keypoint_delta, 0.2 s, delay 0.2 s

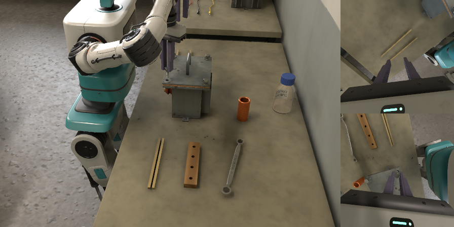R -13 654 1187, 0 100 0, -85 0 53, 16. L 50 650 1666, 0 100 0, -63 -1 -77, 47. Base. Camera 1784, 0 59 81, 100 0 0

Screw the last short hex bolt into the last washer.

R500503504486501508512501490 L500500500 B500500500
